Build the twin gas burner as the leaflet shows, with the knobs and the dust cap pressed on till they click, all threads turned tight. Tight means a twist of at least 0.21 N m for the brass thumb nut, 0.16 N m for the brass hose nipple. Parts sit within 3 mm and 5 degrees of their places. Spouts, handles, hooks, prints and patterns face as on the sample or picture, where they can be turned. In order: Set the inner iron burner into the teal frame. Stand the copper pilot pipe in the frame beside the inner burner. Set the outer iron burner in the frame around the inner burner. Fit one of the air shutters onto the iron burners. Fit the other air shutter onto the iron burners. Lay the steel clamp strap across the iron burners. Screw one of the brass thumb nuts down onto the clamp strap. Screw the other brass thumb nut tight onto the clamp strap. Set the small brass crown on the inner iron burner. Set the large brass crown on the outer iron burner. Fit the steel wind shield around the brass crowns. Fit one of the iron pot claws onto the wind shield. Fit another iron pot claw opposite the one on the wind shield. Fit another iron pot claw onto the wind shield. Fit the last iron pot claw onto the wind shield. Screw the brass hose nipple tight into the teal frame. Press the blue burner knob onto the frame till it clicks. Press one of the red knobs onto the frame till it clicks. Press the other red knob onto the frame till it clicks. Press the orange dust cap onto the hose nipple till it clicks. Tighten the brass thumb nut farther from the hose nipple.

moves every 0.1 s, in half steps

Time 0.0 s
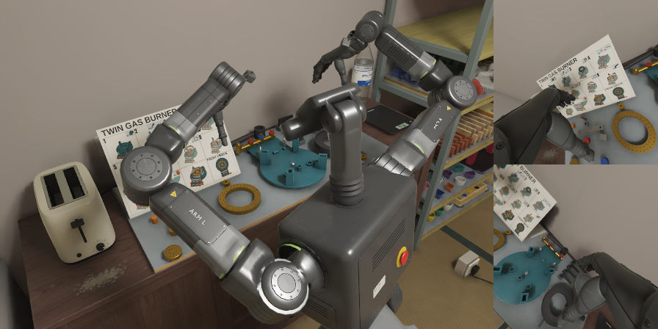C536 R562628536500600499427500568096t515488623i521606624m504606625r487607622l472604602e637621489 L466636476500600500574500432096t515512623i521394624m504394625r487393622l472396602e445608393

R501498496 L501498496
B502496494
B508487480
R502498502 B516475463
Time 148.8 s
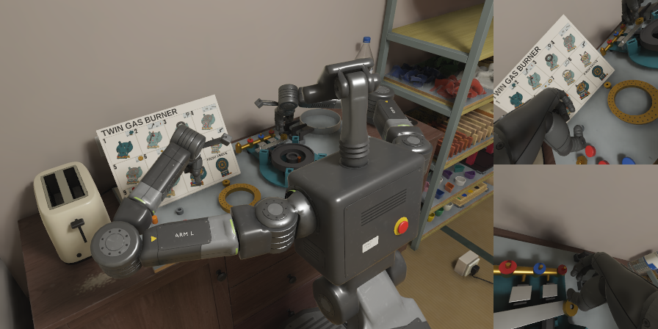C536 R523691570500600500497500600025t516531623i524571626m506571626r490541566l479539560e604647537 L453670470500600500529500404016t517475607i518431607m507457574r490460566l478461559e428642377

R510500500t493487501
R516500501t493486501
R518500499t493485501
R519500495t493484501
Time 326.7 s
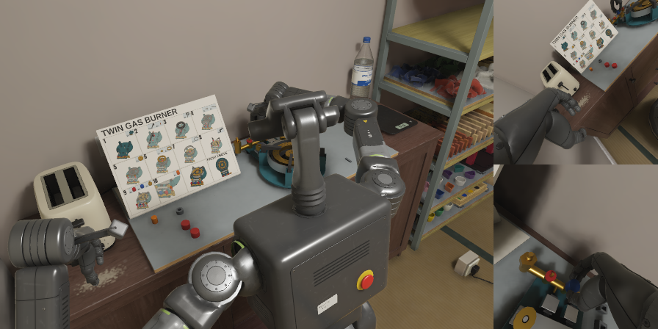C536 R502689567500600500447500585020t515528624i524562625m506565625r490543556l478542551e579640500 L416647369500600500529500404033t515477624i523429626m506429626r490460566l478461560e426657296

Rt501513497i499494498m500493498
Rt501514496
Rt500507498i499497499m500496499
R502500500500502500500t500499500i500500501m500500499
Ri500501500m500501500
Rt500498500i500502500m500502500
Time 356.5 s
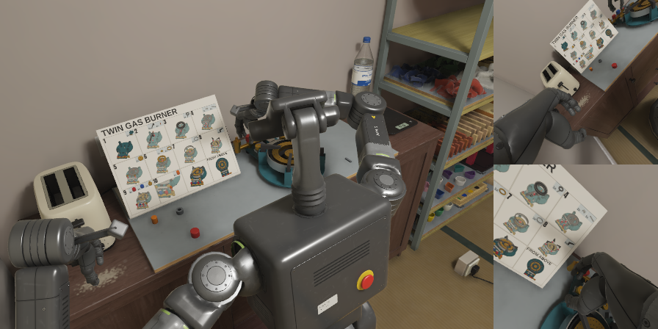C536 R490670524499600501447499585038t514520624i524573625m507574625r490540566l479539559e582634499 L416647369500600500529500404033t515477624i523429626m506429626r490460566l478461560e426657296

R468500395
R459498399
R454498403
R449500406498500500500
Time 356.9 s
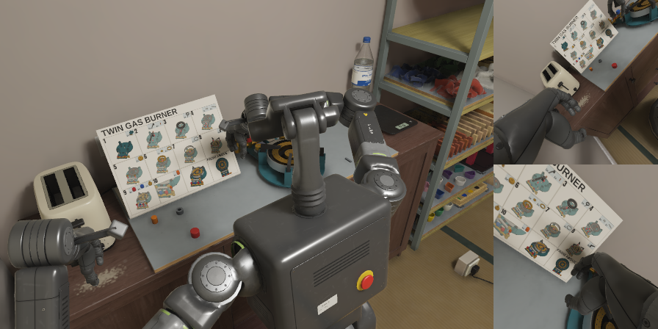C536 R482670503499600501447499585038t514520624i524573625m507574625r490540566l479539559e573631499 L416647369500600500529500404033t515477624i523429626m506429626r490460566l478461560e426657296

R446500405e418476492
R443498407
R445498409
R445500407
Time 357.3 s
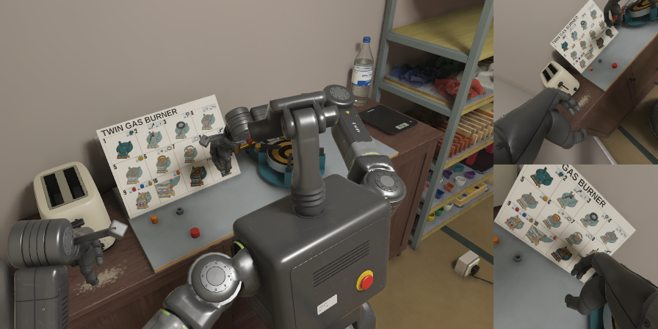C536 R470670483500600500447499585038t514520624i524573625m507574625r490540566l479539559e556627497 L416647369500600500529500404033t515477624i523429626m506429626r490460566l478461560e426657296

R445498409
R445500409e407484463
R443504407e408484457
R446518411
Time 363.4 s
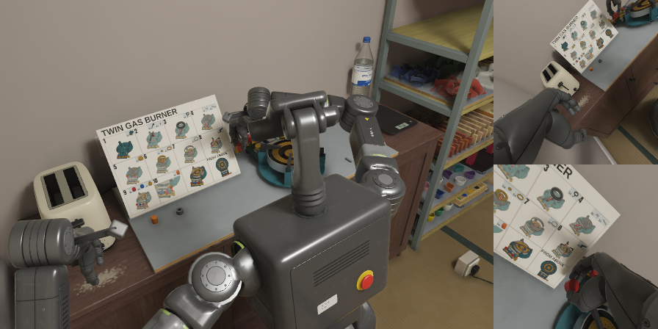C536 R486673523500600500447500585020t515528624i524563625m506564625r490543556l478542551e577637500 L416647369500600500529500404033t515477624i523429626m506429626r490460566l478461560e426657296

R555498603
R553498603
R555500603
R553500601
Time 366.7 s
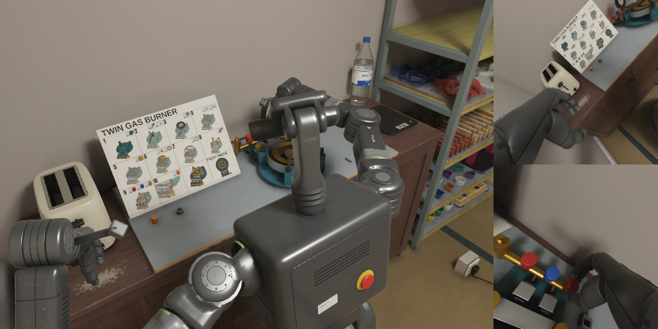C536 R513689576500600500447500585020t516528624i524563625m506563625r490543556l478542551e581648500 L416647369500600500529500404033t515477624i523429626m506429626r490460566l478461560e426657296

Rt500501500i500500501m500499500
Rt500499500i500501500m500501500
R500500498t500498500i500501500m500501500
R500492498t500498500i500502499m500502500
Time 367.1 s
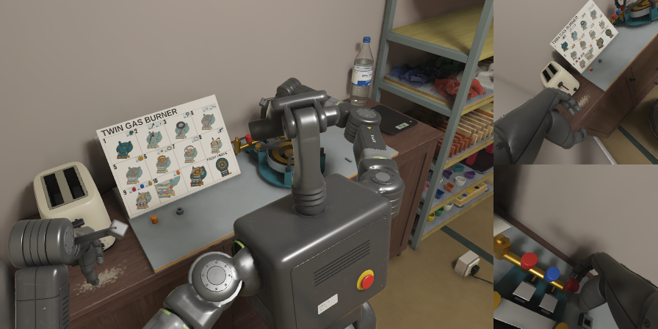C536 R513689576500600500448500585024t515526624i524565626m506565625r490543556l478542551e581648500 L416647369500600500529500404033t515477624i523429626m506429626r490460566l478461560e426657296

R502482500t500497500i500503500m500503500
R502474500t500497500i500505500m500506500r500499504l500499503
R502474498500498500500t500504500i500498500m500497500r500497510l501497509
R500482498500500500500t500506500i500495500
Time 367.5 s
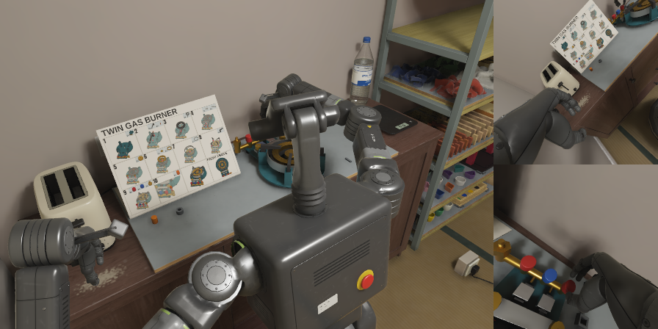C536 R513685576500600500447500585025t515526624i524566625m506567625r490540563l479539557e581646500 L416647369500600500529500404033t515477624i523429626m506429626r490460566l478461560e426657296

hold
Rt500505500i500495500m500495500
Rt500504500i500495500m500495500
Rt500504500i500495500m500495500
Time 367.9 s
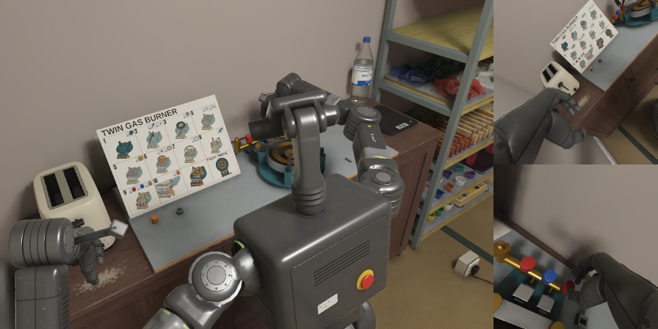C536 R513685576500600500448500585013t516532624i524560625m506560625r490540566l479539560e581646500 L416647369500600500529500404033t515477624i523429626m506429626r490460566l478461560e426657296

Rt499504500i500495500m500495500
R502500500t499504500
Rt500501500m500499500
Rt501506498i499497499m500497498r500500499l500500499
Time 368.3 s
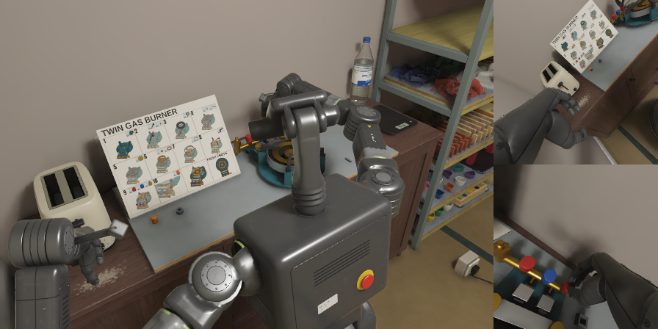C536 R513685576500600500448500585005t515536624i524556625m506556625r490540566l479539560e581646500 L416647369500600500529500404033t515477624i523429626m506429626r490460566l478461560e426657296

Rt500501500i499499500m500499500r500500501l500501500
Rt500501500i500501500r500500501
Rm500501501
hold
R500502498l500499500
R500506498
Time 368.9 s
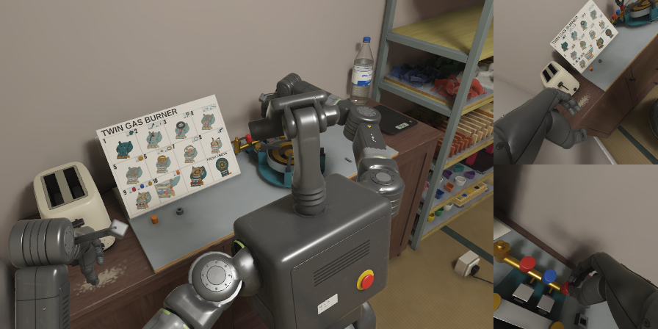C536 R513685576500600500448500585003t515537624i524556625m506556625r490540566l479539560e581646500 L416647369500600500529500404033t515477624i523429626m506429626r490460566l478461560e426657296

R502512498500498500500
R502516500
R502522500m500501500
R504528501
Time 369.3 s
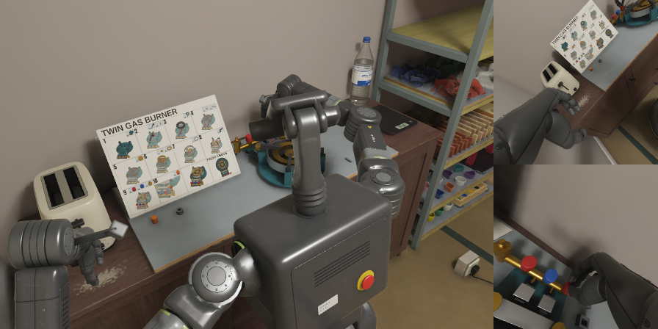C536 R513686576499600501447499585003t515537624i524556625m506555625r490540566l478539560e581647500 L416647369500600500529500404033t515477624i523429626m506429626r490460566l478461560e426657296

R504536501
R504542501
R504544501t501505499i499498500m500499500r500500499l501500499e502508502
Rt501508498i499496499m500496499r500500497l501500497
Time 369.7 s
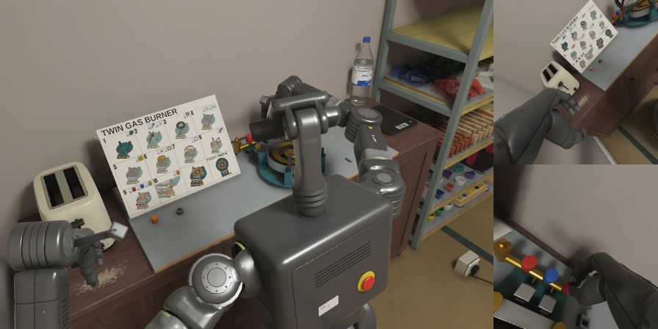C536 R513686575498600501447498585002t514538624i524557626m506555624r490540566l479539559e581647500 L416647368500600500529500404033t515477624i523429626m506429626r490460566l478461560e426657296

Rt502509498i499495498
Rt502509497i499494497r500500497l501500497
Rm500499499r500500497
Rt503506498i499494498r500500497l501501497
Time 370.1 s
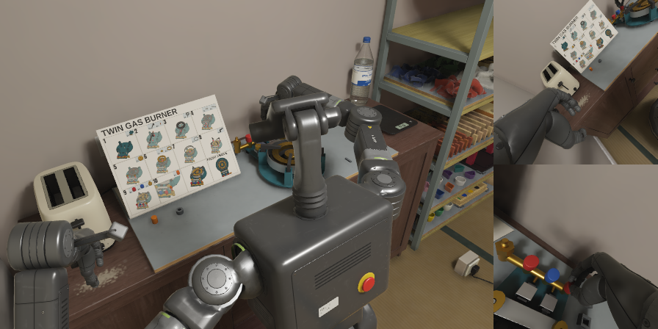C536 R513687575499600501447499585000t513540623i524557625m506552623r490540562l479539556e581647500 L416647368500600500529500404033t515477624i523429626m506429626r490460566l478461560e425657296

R505546507t503507498r500500497
R505550507t503508498r500500497l500500498
Rr500501497l500500498
hold
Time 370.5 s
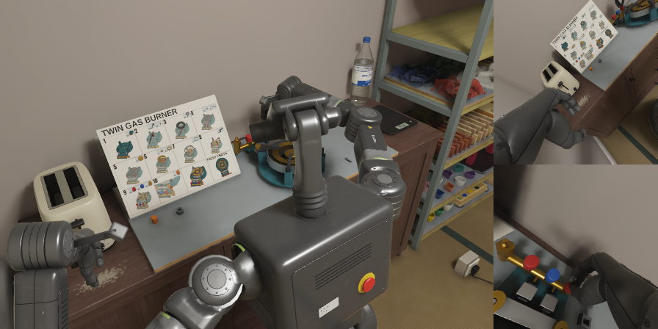C536 R513687575499600501447499585000t513540622i524556625m506552623r490540558l479540552e581647500 L416647368500600500529500404033t515477624i523429626m506429626r490460566l478461560e425657296

Rl500501499
Rr500501499
Rl500501499
Rr499501499l500501499
R505552509r499501499
R505554509
Rr500502499l500501500
hold
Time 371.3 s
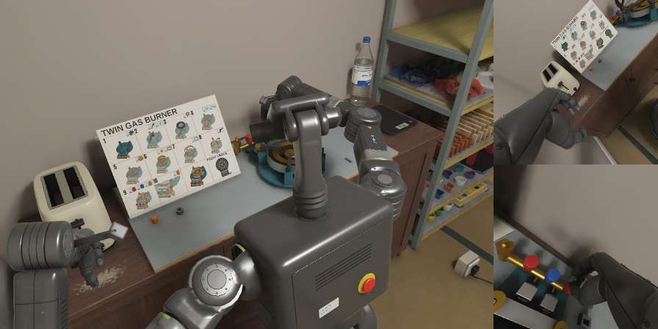C536 R513687575499600501447499585000t513540623i524556625m506552623r490543556l478542551e580647500 L416647368500600500529500404033t515477624i523429626m506429626r490460566l478461560e425656296

hold
R505538507
R505522507
R505508509t503502500i499499499m500504501r500499502l500499501
R505494507t503491501i500508500m500512502r500499504l501498505
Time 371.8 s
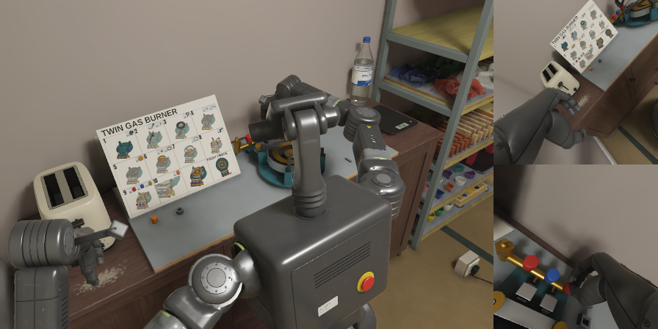C536 R512687575500600499447501585000t513539623i524556625m506553623r490543556l478542551e580647500 L416647369500600500529500404033t515477624i523429626m506429626r490460566l478461560e425657296

R506492503t502485501i501514500m500517502r500496507
R502492500t500484501i500513501m500514501r500498507l500499503
Rt500491500l500500502
Rr500500502
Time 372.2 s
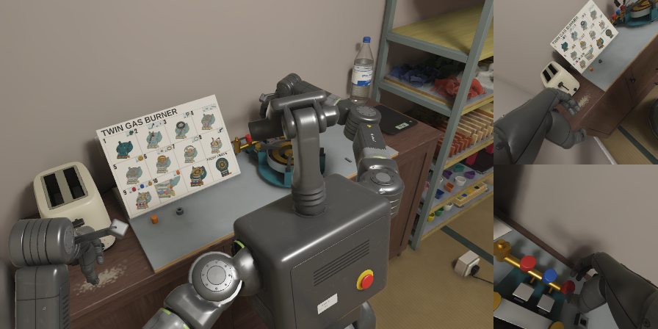C536 R513685576500600500447500585031t515524624i524570626m506570625r490540564l478540556e581646500 L416647369500600500529500404033t515477624i523429626m506429626r490460566l478461560e426657296

Rt500499500r500500502l500500502
hold
R502510500l500500502
R502518498
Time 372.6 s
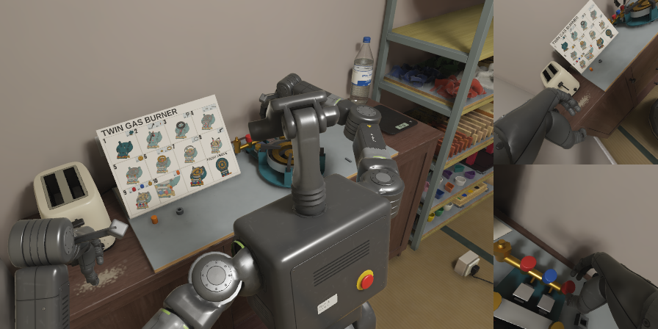C536 R513686576500600500447500585033t515522624i524571626m506571625r490540566l478540558e581646500 L416647369500600500529500404033t515477624i523429626m506429626r490460566l478461560e426657296

R502522498
R502522498l501499501
R502514500
hold
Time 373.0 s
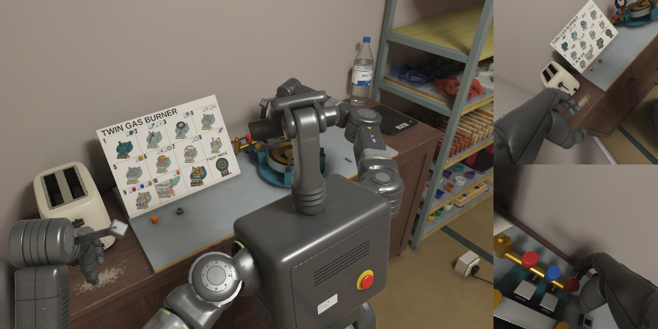C536 R513690576500600500447500585033t515522624i524571626m506571625r490540566l479539560e581648500 L416647369500600500529500404033t515477624i523429626m506429626r490460566l478461560e426657296

hold
hold
R500500498500502500500t500505500i500493499m500495500
hold
Rt500504500m500495500
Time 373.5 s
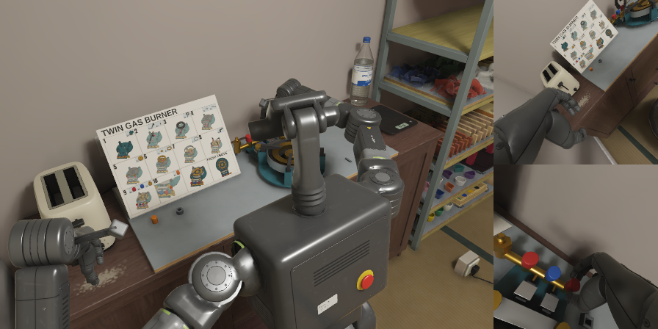C536 R513690576500600500448500585025t515526624i524565625m506567625r490540566l479539560e581648500 L416647369500600500529500404033t515477624i523429626m506429626r490460566l478461560e426657296

Rt500504500i500501500m500496500
Rt500501500i499500500m500499500
Rt500504499i499497500m500498499r500500497l500500498
R502496500
R502494500t500505499m500496499r500500497l501500497
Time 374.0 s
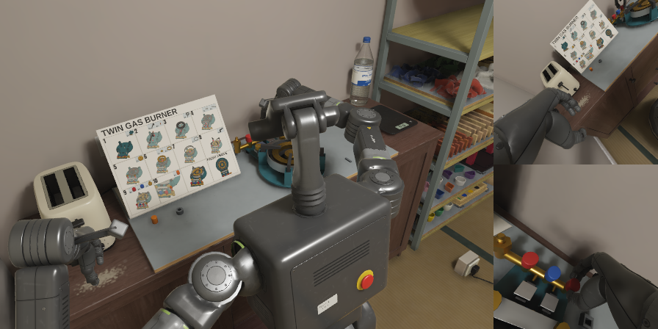C536 R513690576500600500448500585023t515528624i523565626m506566626r490540564l479539558e581648500 L416647369500600500529500404033t515477624i523429626m506429626r490460566l478461560e426657296

R502492500t500505499i500497499m500496499r500500497
R502490500t500506499r500500497l500500498
R502488498i500497499l500500498
R502488498500498500500r500501498l500501498
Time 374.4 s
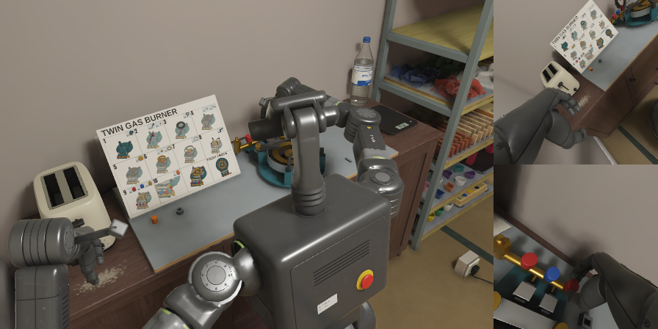C536 R513689576500600500448500585021t515528624i524564625m506565626r490540561l479539555e581648500 L416647369500600500529500404033t515477624i523429626m506429626r490460566l478461560e426657296

hold
hold
Rr500501499l500501499
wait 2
R500496498500502500500t500503500i500499500m500498500
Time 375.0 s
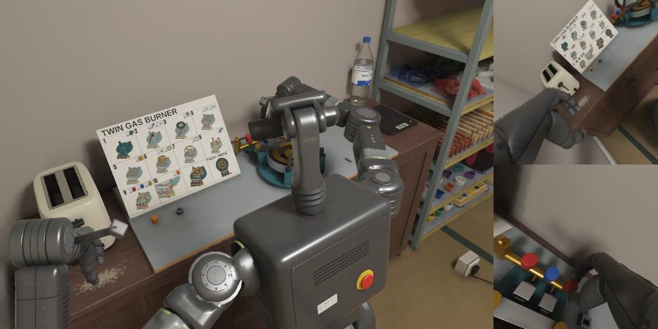C536 R513688576500600500447500585021t515528624i524564625m506565626r490541559l478541553e581647500 L416647369500600500529500404033t515477624i523429626m506429626r490460566l478461560e426657296

Rt500501500i500501500m500501500
Rt500499500
R502494498t500498500i500502500m500502500
R502484500t500497500i500502500m500502500
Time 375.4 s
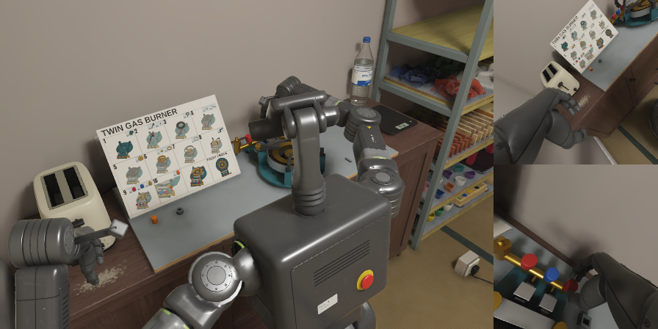C536 R513688576500600500448500585024t515527625i524565625m506567626r490541559l478541553e581647500 L416647369500600500529500404033t515477624i523429626m506429626r490460566l478461560e426657296

R502474500t500497500i500504500m500503500r500499501l500499501
R500466500t500497500i500504500m500504500r500499503l500498503
R500468498500498500500r500498503l500499504
R500478498i500502500r500499503l500499504
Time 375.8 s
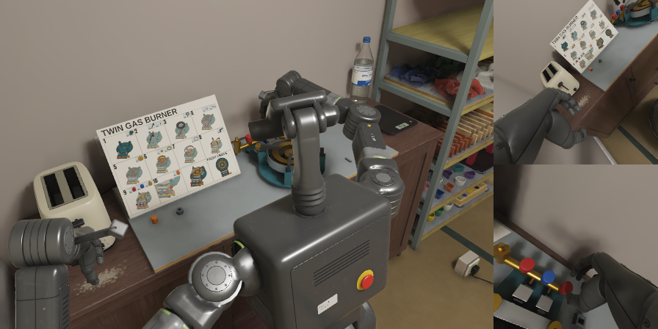C536 R513682576500600500447500585031t515524625i524570625m506571626r491540562l478539556e580645500 L416647369500600500529500404033t515477624i523429626m506429626r490460566l478461560e426657296

Rl500500502
Rm500500499r500500502l501500502
hold
Rr500500502
R502488498t500503499i500499500m500499500r500501502
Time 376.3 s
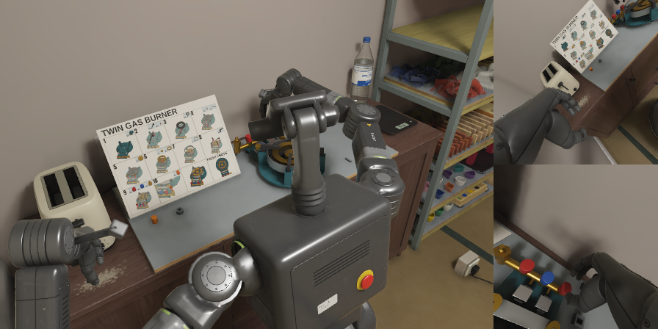C536 R513681576500600500447500585032t515523625i524571625m506571625r491539565l479539559e580644500 L416647369500600500529500404033t515477624i523429626m506429626r490460566l478461560e426657296

R501468496t501507499i499497500m500497500r499501499l500500498e500480498
R491450480500498500500t500502500i500499500m499500500r499501501l500499500
R476440453500496500500t500504499i500498499m500498499r500500499l500500499
R462452426500492500500t500497500i501500500m500499500r500500501l500500501
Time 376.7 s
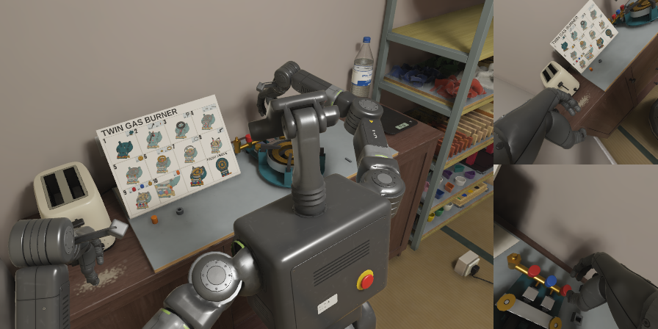C536 R509671569500600500445500584025t515529624i524568625m506569625r490540565l479539559e581640500 L416647369500600500529500404033t515477624i523429626m506429626r490460566l478461560e426657296

R455474411500490500500i500500501
R450492402500490500500i500501501
R449498400500490500500e511494498
R449498400500490500500e502488498
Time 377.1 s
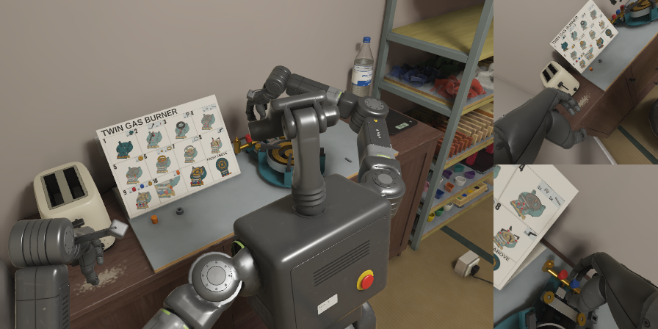C536 R499670549500600501439500580028t515525624i524569626m506569625r490540566l479539559e584639499 L416647369500600500529500404033t515477624i523429626m506429626r490460566l478461560e426657296

R448498402498490500500
R447498399498490502500
R447500399498488502500
R446500401498488500500
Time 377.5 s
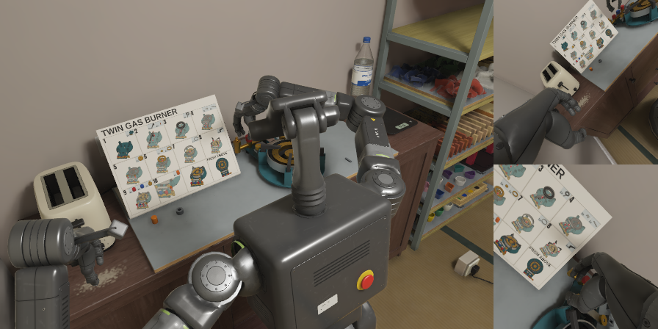C536 R488670529500600500434500575028t515525624i524569626m506569625r490540566l479539559e582638499 L416647369500600500529500404033t515477624i523429626m506429626r490460566l478461560e426657296

R444498403500488500500e461488503
R440498404500490500500e453484502
R437498408500490500500
R432498413498488500500
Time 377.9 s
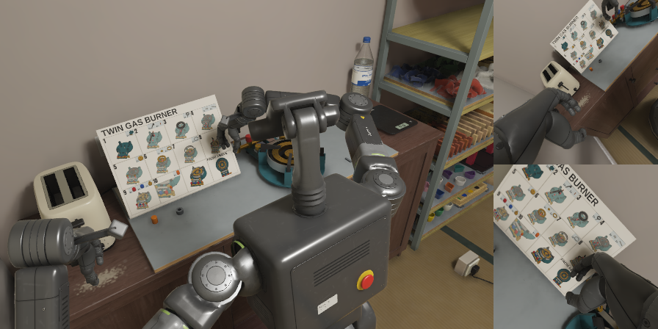C536 R475669509500600501428500570028t515525624i524569626m506569625r490540566l479539559e572635500 L416647369500600500529500404033t515477624i523429626m506429626r490460566l478461560e426657296

R427500418498488500500
R420498423498488502500e418488492
R415498428500488502500e413488487
R412498432500488500500e406488480
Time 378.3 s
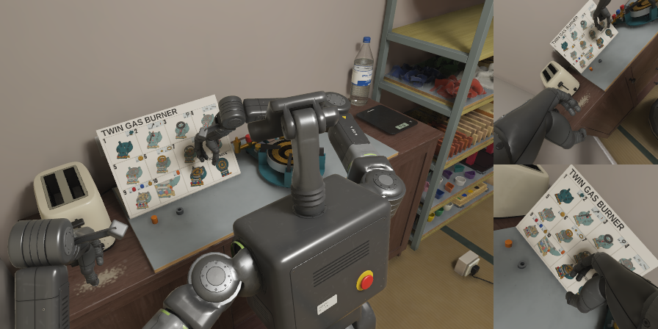C536 R458670493500600500422500563028t515525624i524569626m506569625r490540566l479539559e556634498 L416647369500600500529500404033t515477624i523429626m506429626r490460566l478461560e426657296

R410498435500488500500e407492474
R407496439500488502500e406494467
R407498439500488502500e405496461
R407500439500488502500
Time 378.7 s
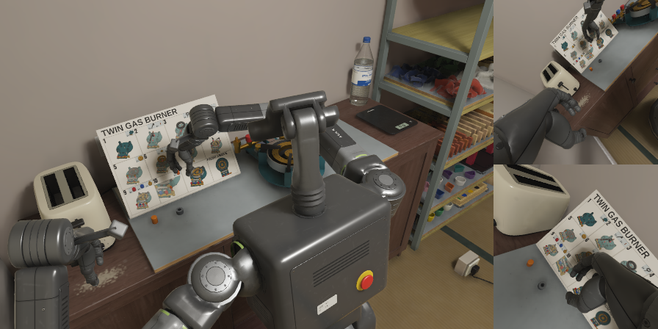C536 R438670480501600499417501556028t515525624i524569626m506569625r490540566l479539559e536632491 L416647369500600500529500404033t515477624i523429626m506429626r490460566l478461560e426657296

R409502439502488502500
R413516442500488502500e416502447
R416534445500490500500e424506444
R433558456500492500500e435524452
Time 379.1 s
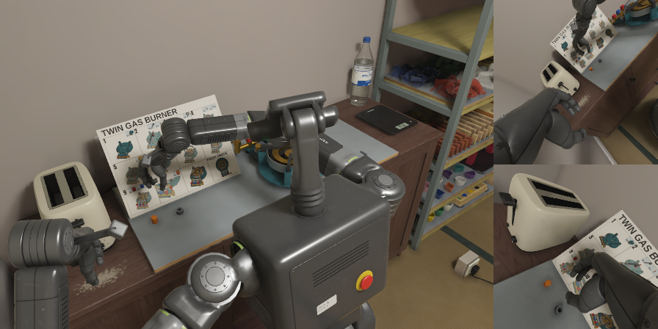C536 R420675468501600499413501549028t515525624i524569626m506569625r490540566l479539559e519633480 L416647369500600500529500404033t515477624i523429626m506429626r490460566l478461560e425657296

R453582469502494502500e458546470
R476586486502496502500e476548486
R493572495500498502500e487536494
R500544498e494522497
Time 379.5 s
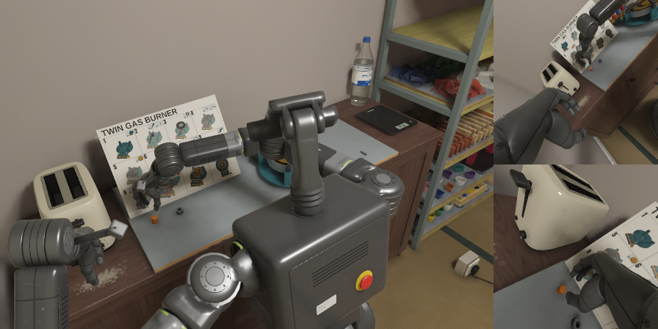C536 R415691465500600500412501547029t515525624i524569626m506569625r490540566l479539559e513641476 L416647369500600500529500404033t515477624i523429626m506429626r490460566l478461560e425657296

hold
R502502498
hold
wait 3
R504498501
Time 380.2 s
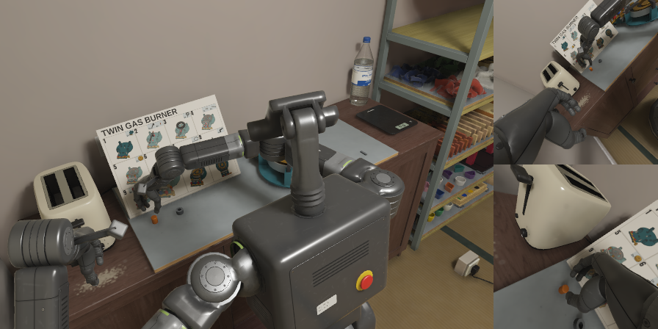C536 R415692464500600500412500547029t515525624i524569626m506569625r490540566l479539559e513642476 L416647369500600500529500404033t515477624i523429626m506429626r490460566l478461560e426657296

R504496503
hold
hold
hold
R502510498
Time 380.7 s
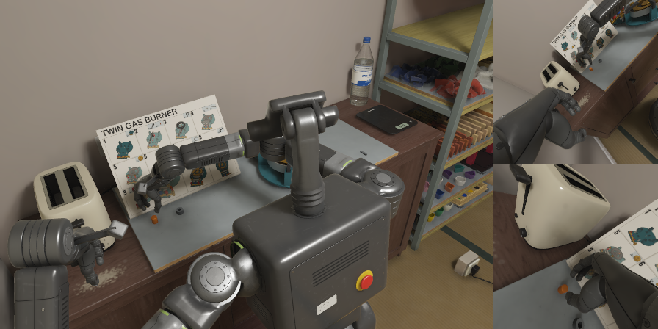C536 R415692465500600500412500547029t515525624i524569626m506569625r490540566l479539559e513642477 L416647369500600500529500404033t515477624i523429626m506429626r490460566l478461560e426657296

R502524498
R502534498
R502534500t500502500i500495499m500498500
R502532500t500507500i500493499m500492500
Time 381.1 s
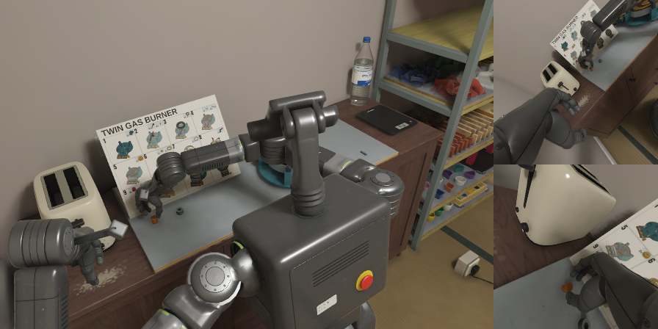C536 R415698464500600500412500547027t515525624i524568626m506568625r490540566l479539559e513646477 L416647369500600500529500404033t515477624i523429626m506429626r490460566l478461560e426657296

R502526500t500509500m500496500
R502514500t500503500i500496500m500495500
Rt500502500i500496500m500496500
R502498500i499500500m500499500
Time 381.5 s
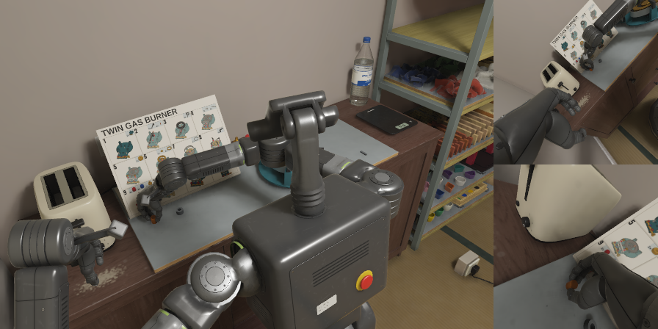C536 R415702465500600500412500547014t515531624i524561625m506561625r490540566l479539559e513648476 L416647369500600500529500404033t515477624i523429626m506429626r490460566l478461560e426657296

Rt501508498i499498499m500498498r500500498l500500499
Rt501514495i499496498m500496497r500500497l501500497
R502496500t501515495i499493498m500494497r500500497
R502484500m500493498r500500497l501501497
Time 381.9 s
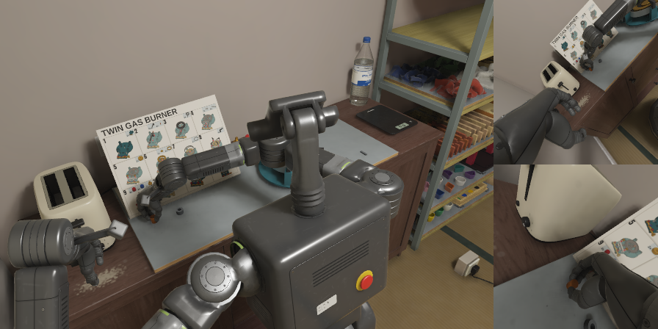C536 R415702465500600500412500547011t516535623i524561625m506561624r490540563l479539557e513648476 L416647369500600500529500404033t515477624i523429626m506429626r490460566l478461560e426657296

R502468500i499492498r500500497
R504462501r500500497l500500498
R504464501m499493497r500500497l500500498
R502476500
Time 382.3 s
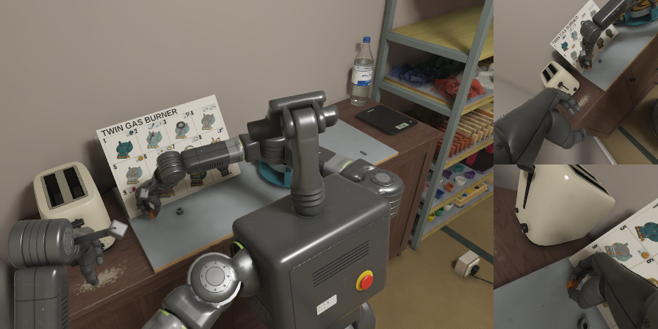C536 R415696465500600500412500547010t515535623i524560625m506561625r490540560l479540554e513645477 L416647369500600500529500404033t515477624i523429626m506429626r490460566l478461560e426657296

Ri498494498r500501497l500501498
hold
hold
R502478500r500501499l500501499e498482498
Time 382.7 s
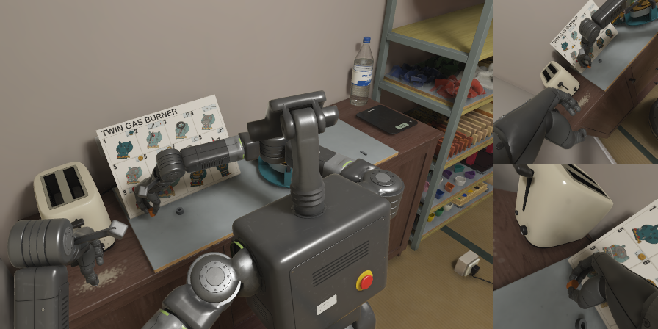C536 R415694465500600500412500547010t515535623i523560625m506561625r490541557l478541552e513645477 L416647369500600500529500404033t515477624i523429626m506429626r490460566l478461560e426657296

R504454501
R506424503
R509404508500502500500t500512496r499502499
R517394517
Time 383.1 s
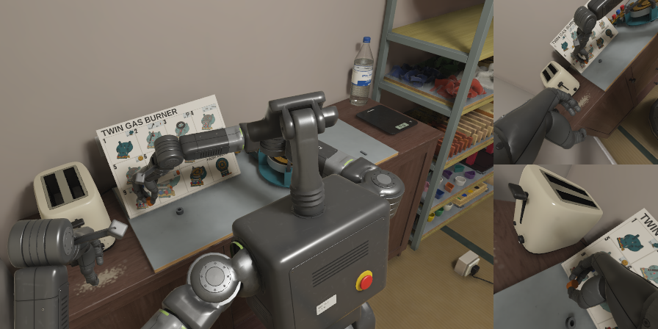C536 R416681465500600500412500548010t515535623i523560625m506561625r490542556l478542551e514637477 L416647369500600500529500404033t515477624i523429626m506429626r490460566l478461560e425657296

R526396527500504500500e518442503
R538406539500506500500e531434509
R548414553500508500500e540438515
R558430563500508500500e546466526
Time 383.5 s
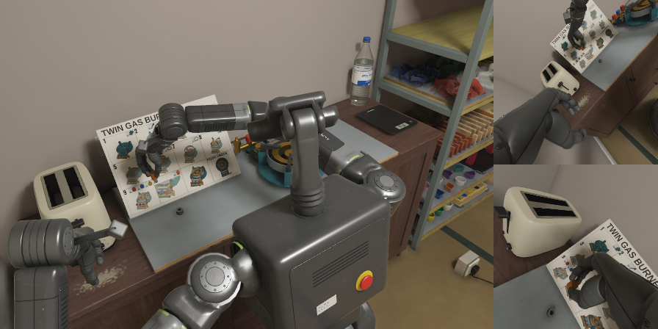C536 R422662473500600500414500551010t515535623i523560625m506561625r490543556l478542551e521625479 L416647369500600500529500404033t515477624i523429626m506429626r490460566l478461560e425657296

R566446573500510500500e555482534
R571466579500512500500e563490537
R573478582500512500500
R575490582500512498500
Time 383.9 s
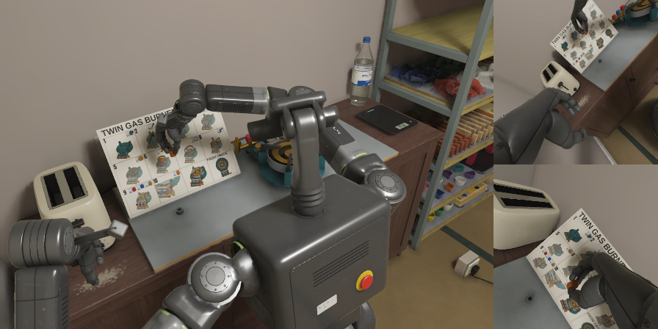C536 R436653489500600500418500558010t515535623i523560625m506561625r490543556l478542551e533622487 L416647369500600500529500404033t515477624i523429626m506429626r490460566l478461560e426657296

R575494582500512498500
R575498582500512500500
R575498582500512500500e563508525
R575498582500512500500e561506521
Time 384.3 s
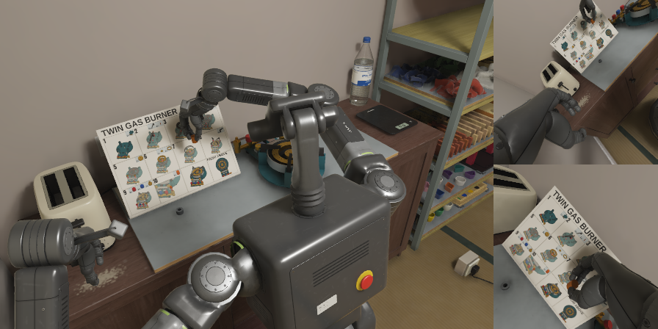C536 R451653506500600500424500564010t515535623i523560625m506561625r490543556l478542551e547624494 L416647369500600500529500404033t515477624i523429626m506429626r490460566l478461560e426657296

R575498582500512500500e560504517
R575500582500512500500e558506514
R575498582500512500500
R575500582500512498500
